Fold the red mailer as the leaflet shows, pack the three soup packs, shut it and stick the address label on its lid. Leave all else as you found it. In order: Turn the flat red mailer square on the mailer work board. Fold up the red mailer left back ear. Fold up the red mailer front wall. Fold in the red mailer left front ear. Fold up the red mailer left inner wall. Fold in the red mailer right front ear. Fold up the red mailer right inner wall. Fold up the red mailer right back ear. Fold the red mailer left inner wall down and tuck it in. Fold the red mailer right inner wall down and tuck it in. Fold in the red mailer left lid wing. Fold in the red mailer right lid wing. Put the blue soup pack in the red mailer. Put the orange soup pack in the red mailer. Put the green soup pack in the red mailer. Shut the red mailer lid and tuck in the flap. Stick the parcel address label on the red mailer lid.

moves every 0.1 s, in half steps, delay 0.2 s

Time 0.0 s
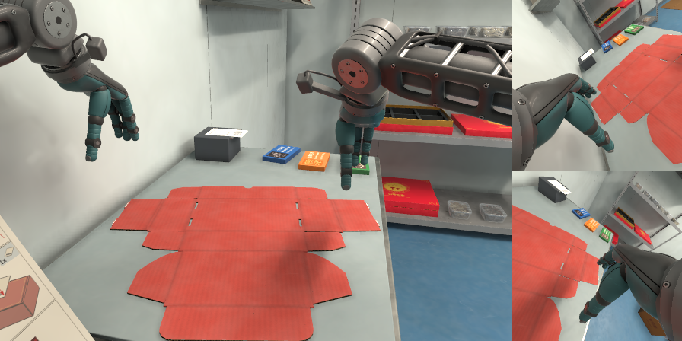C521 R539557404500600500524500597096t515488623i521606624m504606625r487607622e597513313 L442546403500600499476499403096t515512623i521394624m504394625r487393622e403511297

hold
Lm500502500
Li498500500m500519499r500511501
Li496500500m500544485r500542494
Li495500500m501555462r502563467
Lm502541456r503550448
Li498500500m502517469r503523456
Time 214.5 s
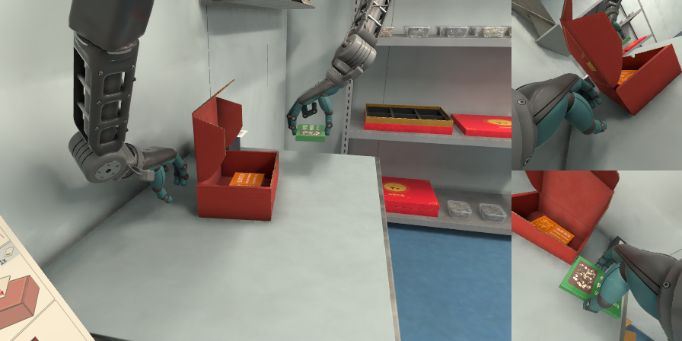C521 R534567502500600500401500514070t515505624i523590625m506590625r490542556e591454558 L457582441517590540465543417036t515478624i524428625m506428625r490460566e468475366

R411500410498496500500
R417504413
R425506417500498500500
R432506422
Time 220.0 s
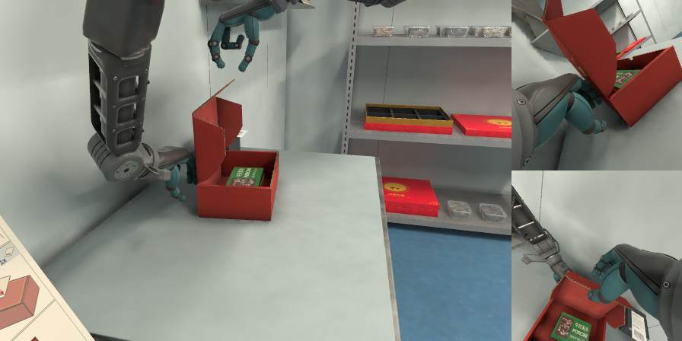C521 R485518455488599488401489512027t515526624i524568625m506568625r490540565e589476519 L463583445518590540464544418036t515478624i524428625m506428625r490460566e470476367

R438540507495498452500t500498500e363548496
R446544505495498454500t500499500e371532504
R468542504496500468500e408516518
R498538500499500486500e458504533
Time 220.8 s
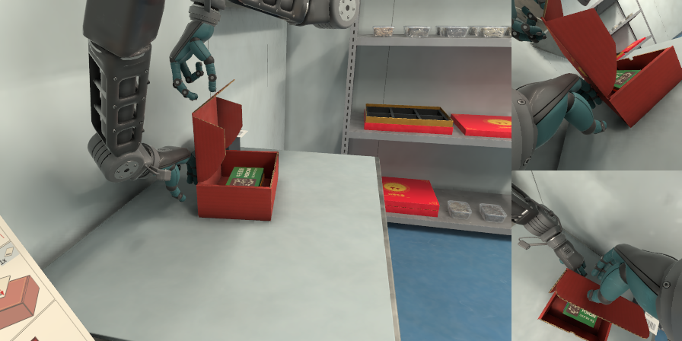C521 R471532456536592482408538510030t515524624i524570625m506569625r490540566e549491517 L463583445518590540464544418036t515478624i524428625m506428625r490460566e470476367

hold
R506506499e498500511
R516514498500502502500e505498519
R522520499501502506500
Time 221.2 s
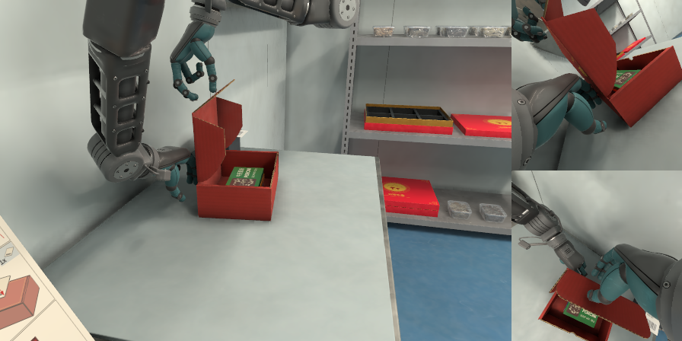C521 R471532456535592482408537510030t515524624i524570625m506569625r490540566e549491518 L463583445518590540464544418036t515478624i524428625m506428625r490460566e470476367

R524522498501500506500
R522524499502500508500
R520526497500500510500
R520530497501500514500t500501500
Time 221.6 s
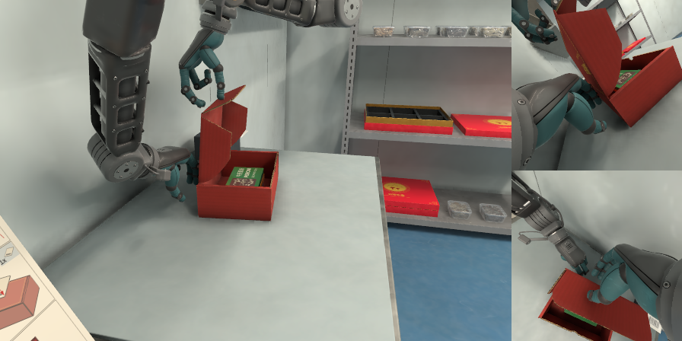C521 R476537456532593483407534511031t515524624i524570625m506569625r490540566e552490521 L463583445518590540464544418036t515478624i524428625m506428625r490460566e470476367

R520530497502500516500
R520532499502500518500t501503500
R520534499501502522500
R528534497503502530500t501504500
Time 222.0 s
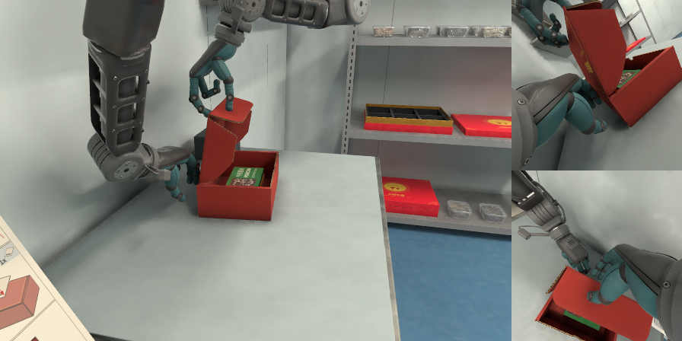C521 R479542455522596484404524511033t514522625i524570625m506569625r490540566e558489524 L463583445518590540464544418036t515478624i524428625m506428625r490460566e470476367

R540534496505500538500
R548534495506500544500t500505499
R550536496505500548500e554476510
R550538494506500550500i500499500e540482505
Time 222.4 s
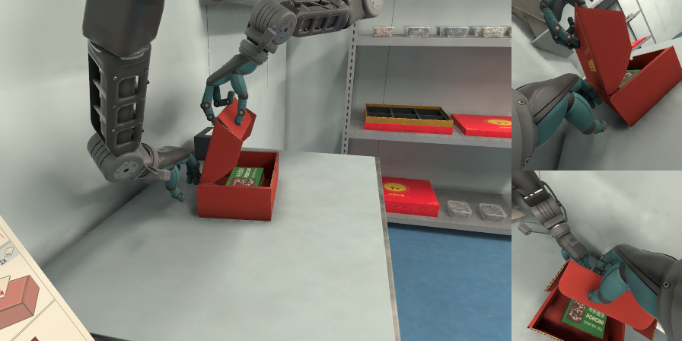C521 R485548455499599486401501512032t515523625i524570625m506570625r490540566e567486527 L463583445518590540464544418036t515478624i524428625m506428625r490460566e470476367

R546544495506500550500e520492497
R550554494505500548500t500506499i500497499m500497499r500500499
R542556496504500550500t500507499i500496499m500496499r500500498
R530550497504498550500r500500497
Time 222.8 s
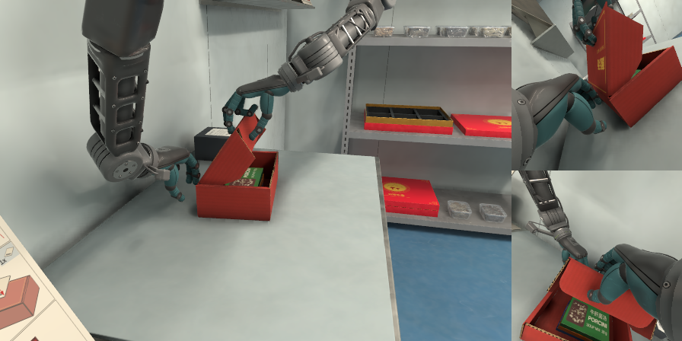C521 R494555454465593492407466511032t515524624i524571626m506571625r490540565e576482528 L463583445518590540464544418036t515478624i524428625m506428625r490460566e470476367

R524550496503498547500r500500497
R519546495502500543500
R514542497503500536500e447524433
R508528498502498524500e456516447
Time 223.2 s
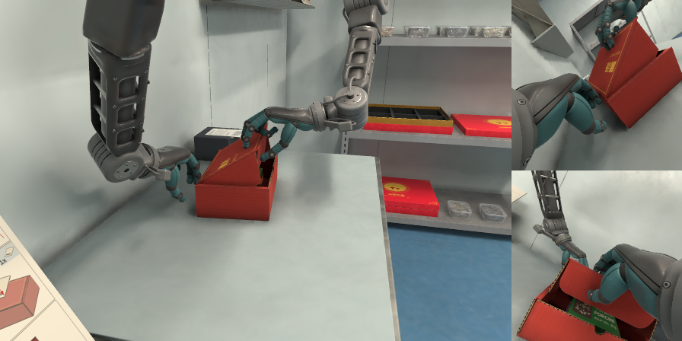C521 R501565453435576494424436509031t515525624i524570625m506571625r490541562e570485521 L463583445518590540464544418036t515478624i524428625m506428625r490460566e470476367

R500512500501500512500r500501499e479506472
hold
R498502499502500500500r500501499
Rr500500499
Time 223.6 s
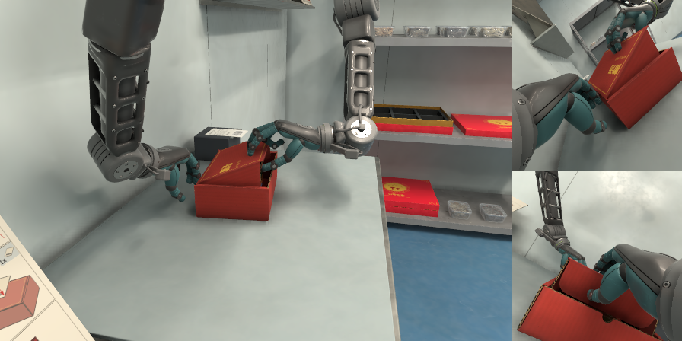C521 R502569453424565495435424508031t515525624i524570625m506571625r490541561e562489511 L463583445518590540464544418036t515478624i524428625m506428625r490460566e470476367

hold
R508500498499500488500t500503500i500498500m500498500
R524496498497500472500t500499500i500501500m500501500r500500501
R531496499496500458500t500498500i500502500m500502500
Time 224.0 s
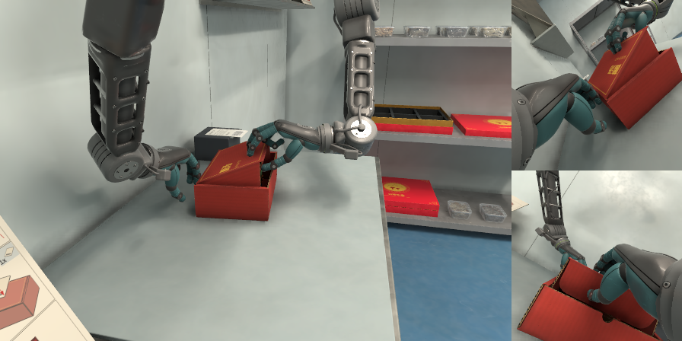C521 R502570453425566496434425508031t515525624i524570625m506571625r490542560e562489511 L463583445518590540464544418036t515478624i524428625m506428625r490460566e470476367

R518498500494500448500t500497499i500503499m500503499
R504502499492500442500t500495499i500506499m500504499r500500502
R500504500494500440500t500494500i499506500m500504499r500499503
R500504500494500440500t500496500i499503500r500499504
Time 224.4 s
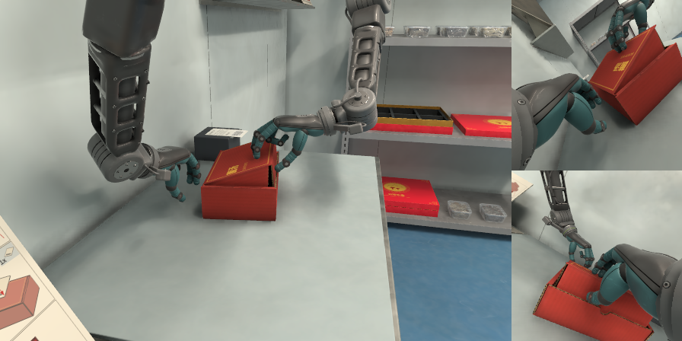C521 R507570452450587492413451511041t515520624i524574625m507577625r490542561e572485521 L463583445518590540464544418036t515478624i524428625m506428625r490460566e470476367

R496506501494500442500
R494508501493500446500i500499500m499500500e498500500
R494510501495500452500r500500501e480510501
R494512501495500464500m499499501
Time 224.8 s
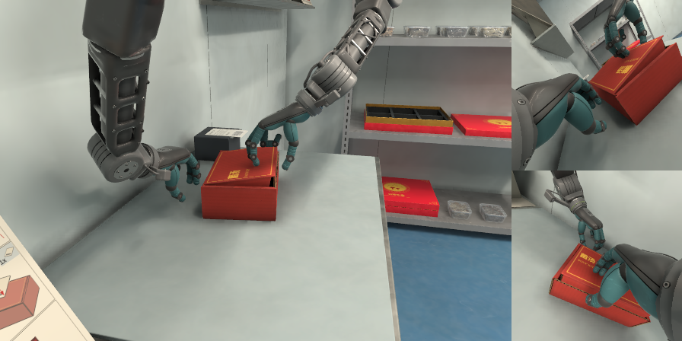C521 R508571452491599488401493512050t515515624i523579625m507581625r490541565e579481524 L463583445518590540464544418036t515478624i524428625m506428625r490460566e470476367

R498512499496500476500
R500510498499500486500m500499501
hold
R502496501m500499500
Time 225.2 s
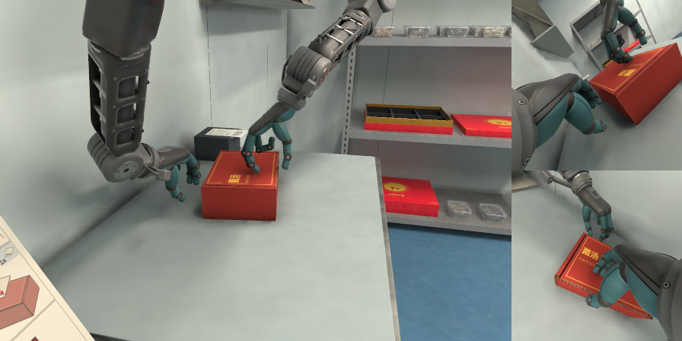C521 R508573452514598484402516512049t515515624i524578625m506581625r490541566e575483524 L463583445518590540464544418036t515478624i524428625m506428625r490460566e470476367

R502486501500500502500
R500484500501500504500m500498500
hold
hold
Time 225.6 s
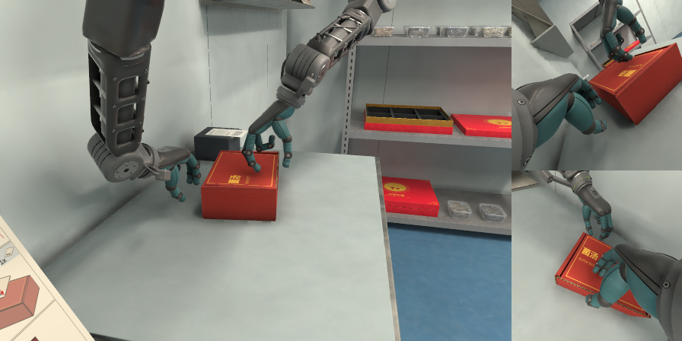C521 R508571452514598484402516512049t515515624i524578625m506580625r490541566e575483524 L463583445518590540464544418036t515478624i524428625m506428625r490460566e470476367

hold
R500498500
Re503508505 Le493502489
Re506518509 Le489506478
Re506524509 Le490510474
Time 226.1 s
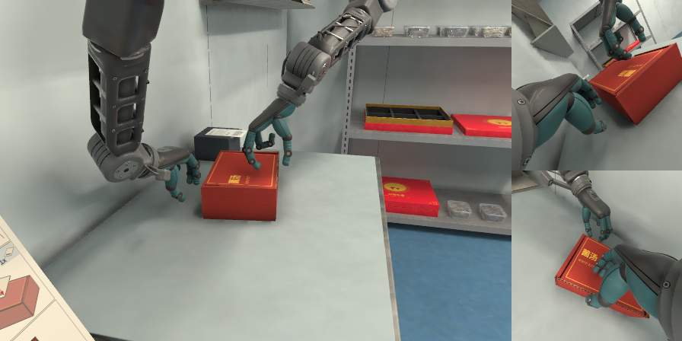C521 R508571452514598485402516512048t515515624i524578625m506578625r490541566e575483524 L463583445518590540464544418036t515478624i524428625m506428625r490460566e470476367

Re506520507 Le492510477
R500502500e505516505 Le496508484
hold
hold
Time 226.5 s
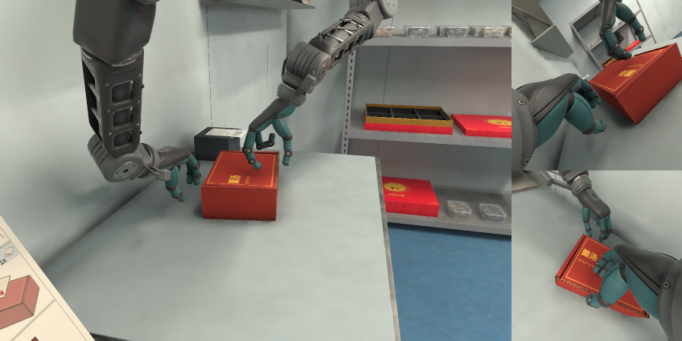C521 R508571452514598485402516512048t515515624i524578625m506578625r490541566e576487526 L463583445518590540464544418036t515478624i524428625m506428625r490460566e468478362

R500500500
hold
hold
R507474513501496522500t500506500i500494500m501494500 L504474491500496500500
R513448530503494547500t500512500i500488500m501488500 L506444482500492500500
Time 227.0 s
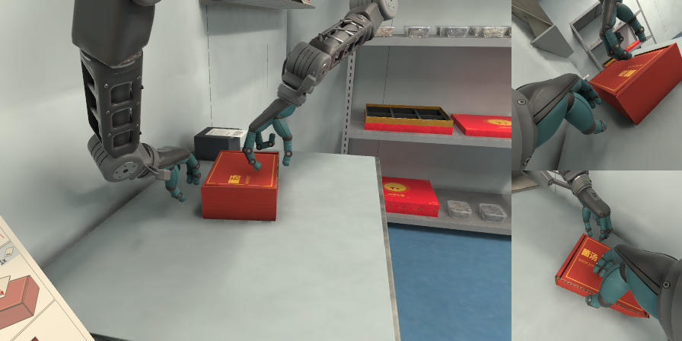C521 R508571452514598485402516512048t515515624i524578625m506578625r490541566e577488526 L463583445518590540464544418036t515478624i524428625m506428625r490460566e468479361

R520446559507498554500i500489500m500489500 L512420483498492500500
R513460589511504553500t500501500i500499500m500499500e533454568 L520412497498492500500
R508476611512508549500t501506499i500498500m500497499r500500499e515460572 L542430521494480501500
R508488619512512542500t500502500i500498500m500498500r500499500e503466565 L566456536490466502500
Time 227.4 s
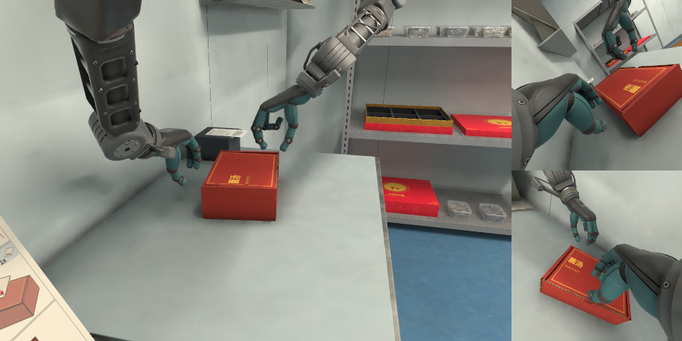C521 R510562461484598489402485510027t515526624i524567625m506567625r490541566e584482534 L465570442515590540468543415036t515478624i524428625m506428625r490460566e467472350

R507494624512514540500i500496500e495470557 L575474538488464503500
R503498623512514540500t500501500i500499500m500499500 L559484533490468502500
R501510623514512542500t501507498i499496499m500496498r500501498 L532492521494482501500
R502522621515512546500t500502500i500499500m500498500r500501500 L512498507498494500500
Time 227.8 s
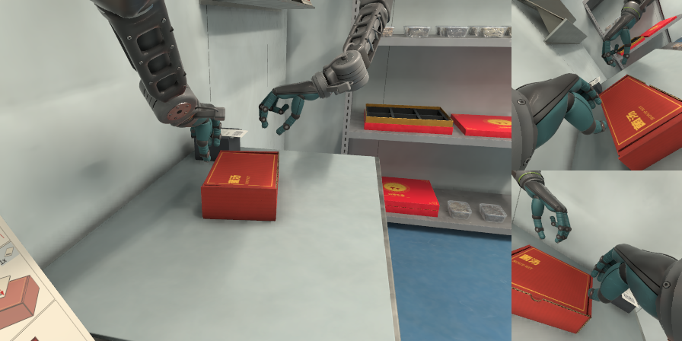C521 R510559487454589500412454515023t515528624i524566625m506566625r490540566e586474548 L478561448505593535488536407036t515478624i524428625m506428625r490460566e471467341

R497534616514510548500t500505499i500497499m500497499r500501499
R496542610514508548500t500508498i500495499m500496499r500500497 L500500498
R493544600513508544500t499497501i500502501m500502501r500500501
R489544589512506540500
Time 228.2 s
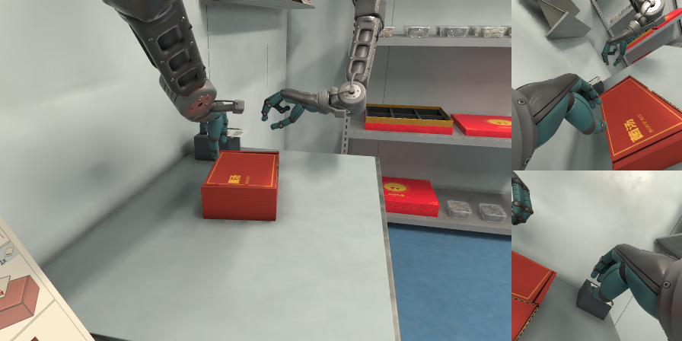C521 R509563514428568513434426515015t516532623i524563624m506563624r490541565e582474552 L480560450503594534493534406036t515478624i524428625m506428625r490460566e474468340

R475542568509504529500
R455538546504504516500t500497501i500501500
R447534527501504506500
R450530516
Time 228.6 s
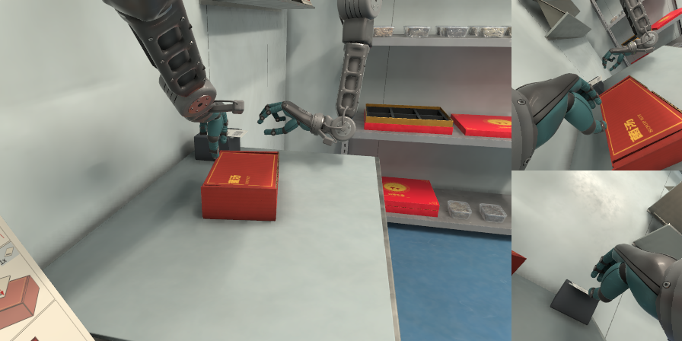C521 R505571531413545520456411511021t514529624i523565626m506565626r490541566e571486542 L480560450503594534493534406036t515478624i524428625m506428625r490460566e474468340

R467520508
R484510504
hold
hold
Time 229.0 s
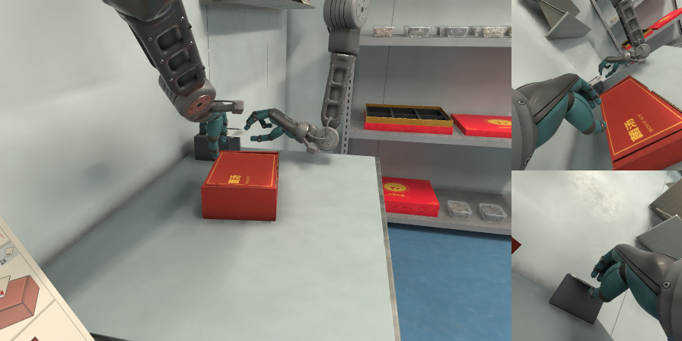C521 R496576534413544521458410511022t515528625i523565625m506565626r490541566e561491535 L480560450503594534493534406036t515478624i524428625m506428625r490460566e474468340

R498500500t500502500i500499500m500498500
R488498503t500506500i500495500m500494500
R477498506t500506500
R471498507502500501500t500506500i500495500m500494500
R473498507t500505500i500495500m500494500
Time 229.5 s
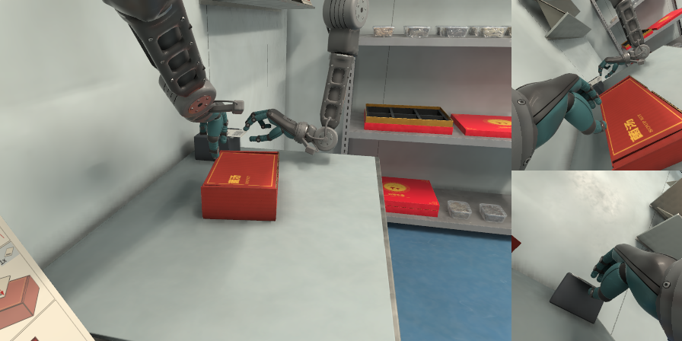C521 R495577535413544521457410511018t515530625i524564626m506563626r490541566e561492536 L480560450503594534493534406036t515478624i524428625m506428625r490460566e474468340

R484498504t500505500i500495500m500494500
Rt500505500i500494500m500494500
R502498500t500506500i500494500
Rt500502499i500498499m500498499
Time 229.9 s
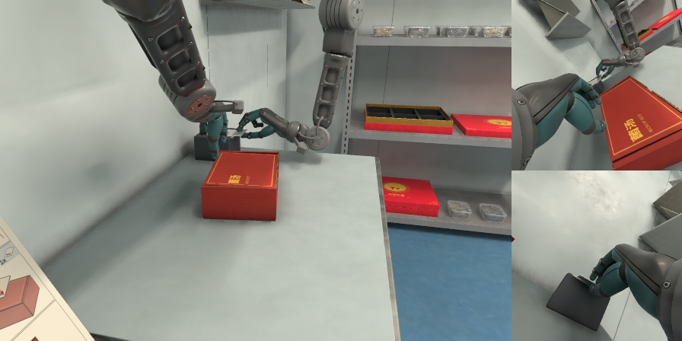C521 R490576536413543521458410510004t515537625i524557626m506555626r490541566e558492536 L480560450503594534493534406036t515478624i524428625m506428625r490460566e474468340

R500494500t501507497i499498498m499496497r500500499
R500492500t501512495i499496497m499493496r500500497
R502494500t502515494i499495498m499493496
R504494499r500500497
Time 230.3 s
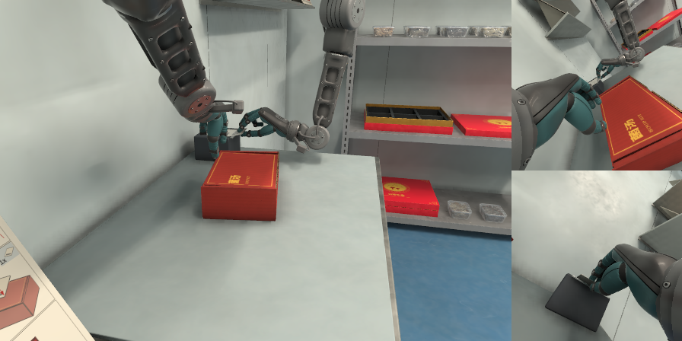C521 R490575536413543522458410510000t514539625i524553625m506553626r490541566e559491537 L480560450503594534493534406036t515478624i524428625m506428625r490460566e474468340

R512482497t502513495m500492496r500500497
R521468495i499495498
R537462493t501511496i498494498r500500497
R543462490500500500500
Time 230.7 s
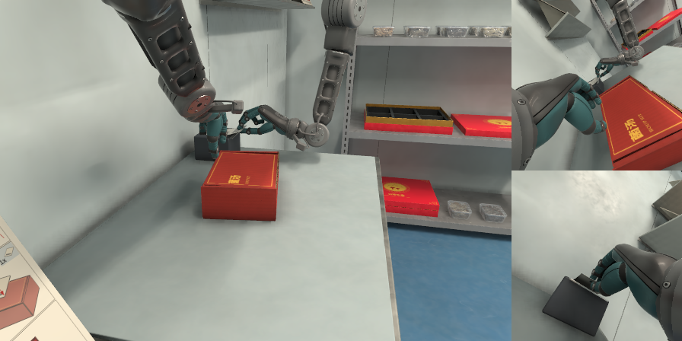C521 R490573536413543522458410510000t515542624i524553625m506552625r490541562e561490540 L480560450503594534493534406036t515478624i524428625m506428625r490460566e474468340

R551462488r500501497 L500500500
R554460487
R562458485
R564458474r500501498
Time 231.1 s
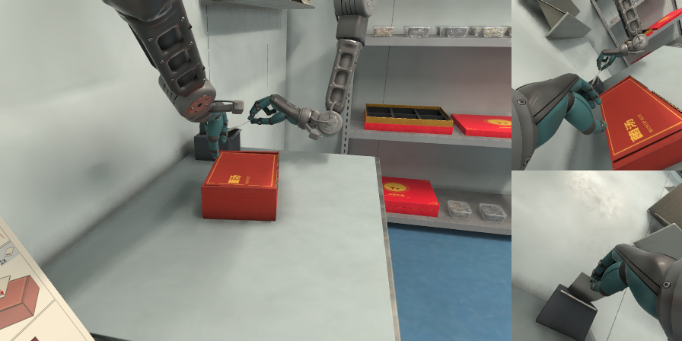C521 R499565534413544522457410510000t515542624i523553625m507552625r490541559e571483547 L480560450503594534493534406036t515478624i524428625m506428625r490460566e474468340

R542464443500496500500
R510472411500492498500
R484480391500490498500
R472486385500488498500
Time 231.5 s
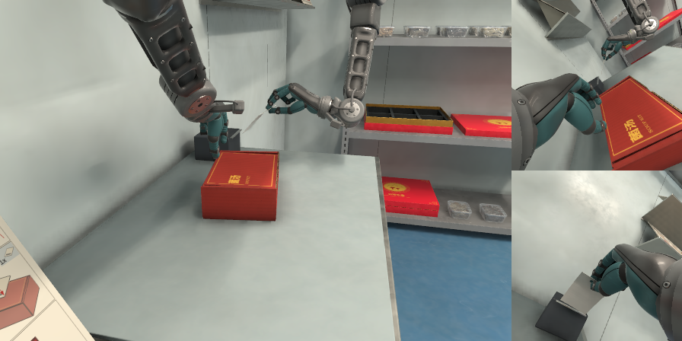C521 R511556527413545521457410509000t515542624i523553625m507552625r490542556e578477551 L481560450503594534493534406036t515478624i524428625m506428625r490460566e474468340

R468488384498488499500e498524459
R468488386500488498500
R472494392500490498500
R471500398
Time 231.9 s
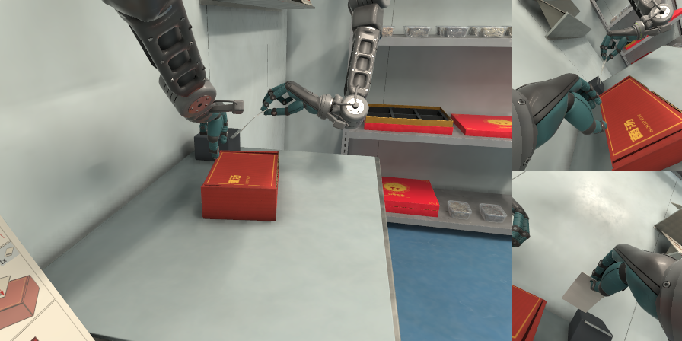C521 R506553502412546514454411507000t515542624i523553625m507552625r490542556e579481544 L480560450503594534493534406036t515478624i524428625m506428625r490460566e474468340

R473508406500496500500
R477512413
R481514429
R484512442
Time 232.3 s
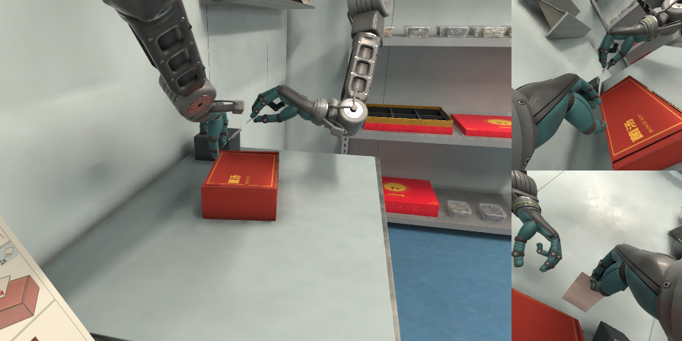C521 R500553480412547510454412505000t515542624i523553625m507552625r490543556e576487532 L480560450503594534493534406036t515478624i524428625m506428625r490460566e474468340

R492506467
R498502490
hold
Rt500511496m498493497r500501500
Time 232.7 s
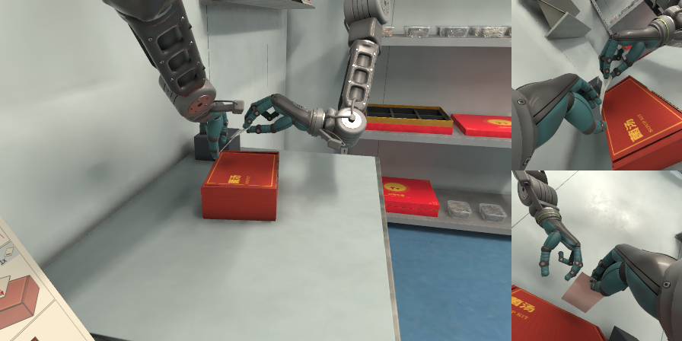C521 R496555467412547509454411504000t515542624i523553625m507552625r490542556e572491522 L480560450503594534493534406036t515478624i524428625m506428625r490460566e474468340

R500500500500498500500 L501500504
R499506504498490500500 L504502526
R500512508498484499500 L506504550
R507520511500488500500 L505506565
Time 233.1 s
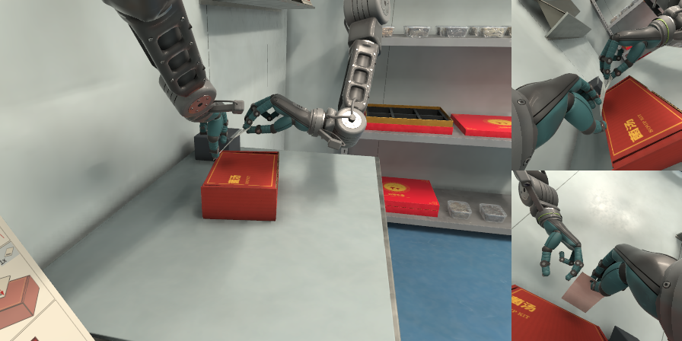C521 R496555467412547509453412504000t515541624i523553625m506552625r490543556e572491523 L480560450503594534493534406036t515478624i524428625m506428625r490460566e474468340

R515528503 L508510566
R516532496 L508516560
R516534498 L509524553
R516534500 L507528548
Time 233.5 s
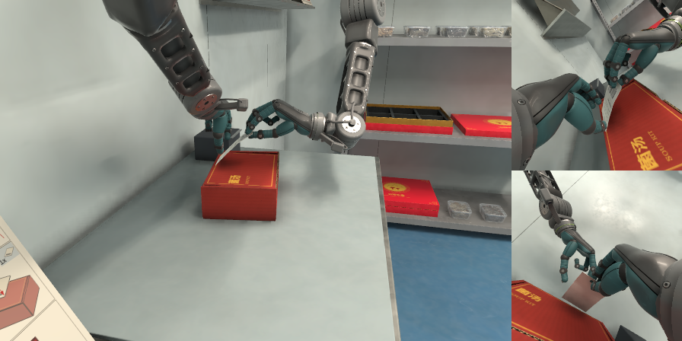C521 R498559468412547501453412501000t514541624i523553625m506552625r490543556e570491524 L482562462503594534493534406036t515478624i524428625m506428625r490460566e469473350

R516530500 L508528541
R508518500 L504526526
L502524510
R500500500 L500524500
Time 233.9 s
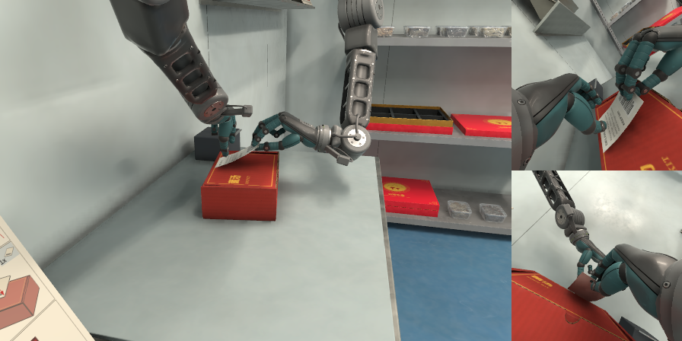C521 R501566468412547501453411501000t514541624i523553625m506552625r490543556e567493518 L484568473503594534493534406036t515478624i524428625m506428625r490460566e470480360

Rt499511496i500495498 L500520500
hold
L500506498
Lt500503501
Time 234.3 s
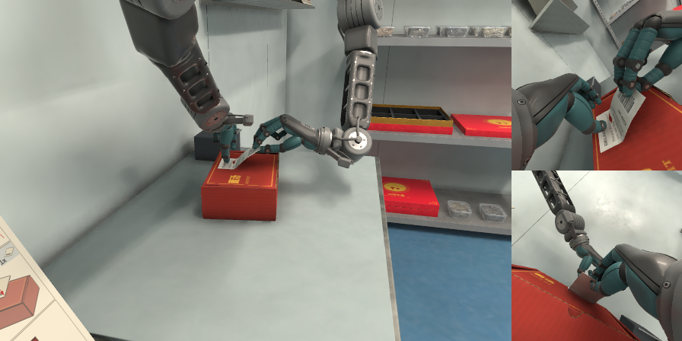C521 R502567468412547501453412501000t514541624i523552625m506552626r490543556e567493518 L484572474503594534492534406035t515477624i524428625m506428625r490460566e473483363

hold
Lt500504501
hold
Rt500508497i499497499m500495497 Lt500505501
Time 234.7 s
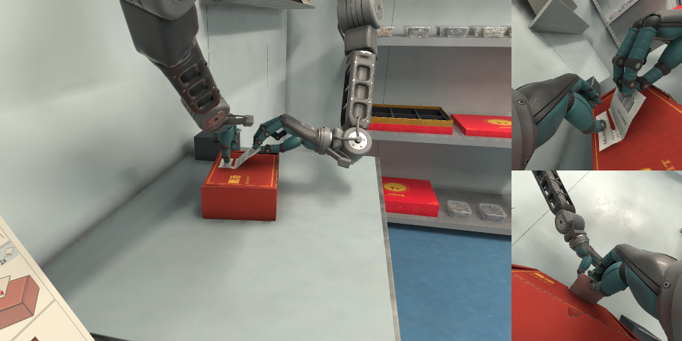C521 R502567468412547501453412501000t514541624i524552625m506552626r490543556e567493518 L484572474503594534492534406034t515476624i524428625m506428625r490460566e473482363

Rt500503499i500499500m500498499
Rt500499500i500501500m500501500 Lt500506501
Rt500497500i500503500m500503500
Rt500495500i500505500m500505500
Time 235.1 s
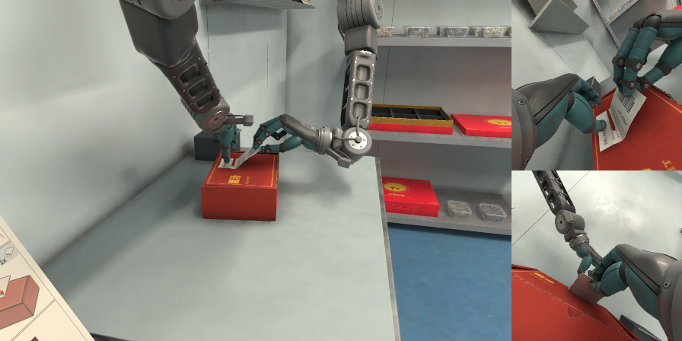C521 R502567468412547501453412501000t514541624i524553625m506552626r490543556e567493518 L484572474503594534492534406034t515477624i524428625m506428625r490460566e473482363

Rt500490500i500509500m500510500r500498504 Lt500506500
Rt501489500r500497506 Lt500507500
Rt501490500r500497507
Rt501493501r500499506 Lt500507501
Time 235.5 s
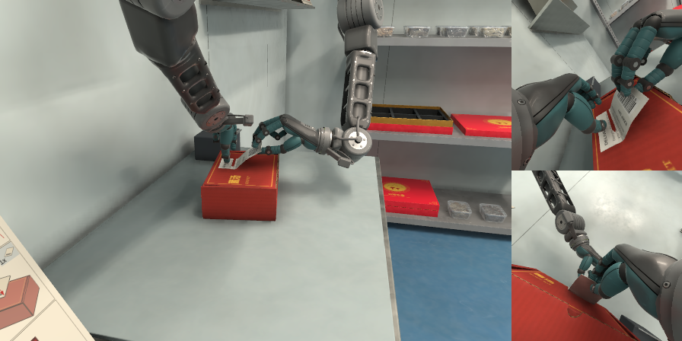C521 R502567468412547501453412501007t514536624i524558625m506558626r490543557e567493518 L484572474503594534492534406034t515477624i524428625m506428625r490460566e473482363

Rr500500504
hold
Rt501501500r500500501 Lt500507501
Rt501502500
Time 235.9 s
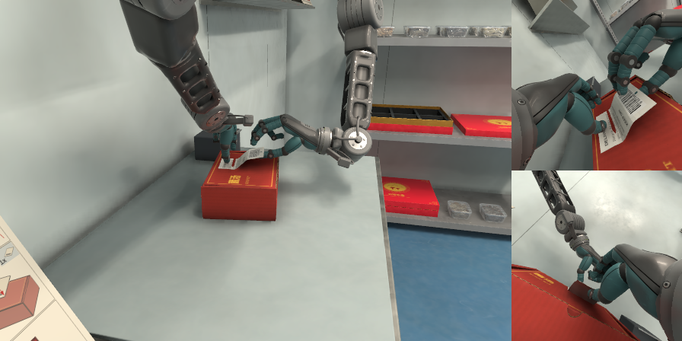C521 R502567468412547501453412501023t515525624i524562625m506563626r490540565e567493518 L484572475503594534492534406035t515478624i524428625m506428625r490460566e473483363

Rt501503500
Rt500503500
Rt500503500
Rt500503500 Lt500508502
